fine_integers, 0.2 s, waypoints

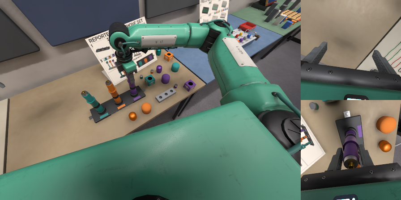R 501 -27 167, 0 -1 -100, -97 -26 0, 39. L 449 460 297, -1 0 -100, -60 80 1, 110. Base. Camera 119 -18 568, 48 -15 -86, -30 -95 0
50145,-2709,16652,24893,-19060,5,3896,44885,45975,29704,9982,-29667,-96,11000,0,0,0

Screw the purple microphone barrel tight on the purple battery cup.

50074,-2769,16836,25886,-17666,9,4396,44782,45977,29743,9986,-29680,-101,11000,2,4,3
